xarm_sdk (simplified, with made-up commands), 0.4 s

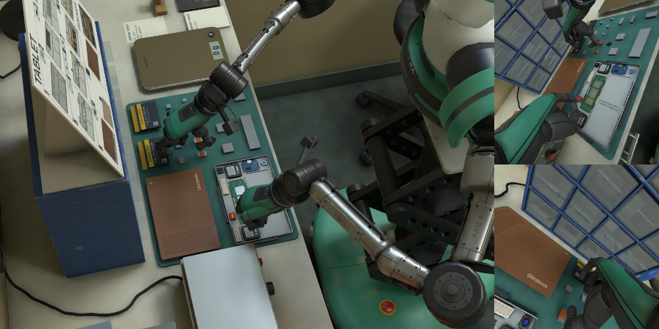R 573 -71 33, 0 0 -100, 100 8 0, 33, tips 15 14 110, 16 80 110, 6 44 74, -10 41 64, -21 39 59. L 428 143 57, -16 8 -98, -89 43 17, 0, tips 32 -78 94, 29 -110 122, 5 -41 64, -10 -38 59, -22 -37 55. Base. Camera 604 914 1370, -10 -57 -82, -99 15 1
right.set_servo_cartesian([572.9, -70.8, 32.8, -179.9, -0.1, 94.8])
right.set_gripper_position(293)
right.move_thumb(15.4, 13.6, 109.7)
right.move_index(15.7, 79.6, 110.4)
right.move_middle(6.4, 43.9, 74.1)
right.move_ring(-9.6, 41.2, 64.2)
right.move_little(-21.0, 38.6, 59.0)
left.set_servo_cartesian([428.4, 143.4, 57.3, 169.9, -0.1, -115.8])
left.set_gripper_position(0)
left.move_thumb(32.4, -78.4, 94.4)
left.move_index(29.0, -110.3, 121.8)
left.move_middle(5.4, -40.5, 64.1)
left.move_ring(-9.7, -37.7, 58.9)
left.move_little(-22.0, -37.5, 54.7)
base.move(0.0, 0.0, 0.0)

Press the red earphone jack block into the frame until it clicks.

right.set_servo_cartesian([615.1, -157.9, 32.5, -179.9, -0.1, 95.3])
right.set_gripper_position(291)
right.move_thumb(15.5, 13.9, 110.5)
right.move_index(15.6, 79.8, 110.4)
right.move_middle(6.4, 43.9, 74.2)
right.move_ring(-9.6, 40.1, 65.6)
right.move_little(-20.4, 38.4, 58.8)
left.set_servo_cartesian([439.0, 136.0, 48.4, 171.7, -0.1, -115.3])
left.move_middle(5.4, -40.7, 63.8)
left.move_ring(-10.2, -37.1, 59.0)
left.move_little(-21.2, -37.1, 54.8)
base.move(0.1, -0.1, 0.0)
